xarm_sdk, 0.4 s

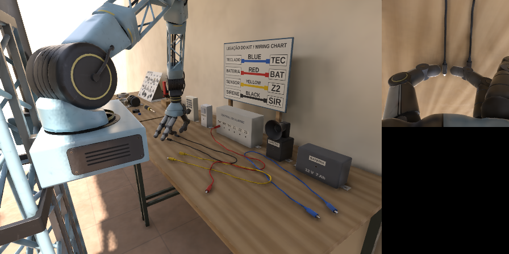R 486 485 25, -2 -1 -100, -96 -28 2, 19, tips 0 -22 158, 30 125 157, 0 20 160, -30 125 157. Camera 78 -540 451, 41 85 -34, 89 -45 -5
arm.set_servo_cartesian([485.8, 484.7, 25.4, 178.8, -0.5, -73.6])
arm.set_gripper_position(109)
arm.move_thumb(0.0, -22.4, 157.9)
arm.move_index(30.3, 124.6, 157.2)
arm.move_middle(0.0, 20.3, 159.8)
arm.move_ring(-30.3, 124.8, 156.9)

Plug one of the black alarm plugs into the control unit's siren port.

arm.set_servo_cartesian([488.0, 478.1, 9.4, 177.5, -0.1, -72.2])
arm.set_gripper_position(108)
arm.move_thumb(0.0, -22.9, 157.9)
arm.move_index(30.3, 124.1, 157.5)
arm.move_middle(0.0, 20.8, 160.0)
arm.move_ring(-30.3, 125.1, 156.6)
